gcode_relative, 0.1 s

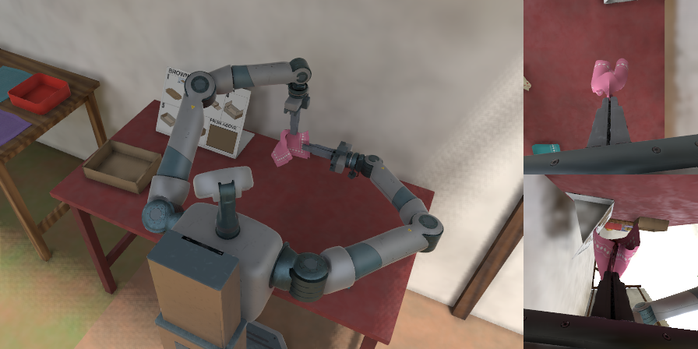R 650 -8 1007, -3 100 0, -100 -3 0, 2. L 647 45 1067, 0 0 -100, 100 4 0, 2. Base. Camera -619 -412 2158, 64 30 -70, 44 -90 2

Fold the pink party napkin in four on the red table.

T1 G91 G1 X0.0 Y0.0 Z0.0 A0.0 B0.0 C0.0 S4.5
T2 G91 G1 X0.0 Y0.0 Z0.0 A0.0 B0.0 C0.0 S0.0
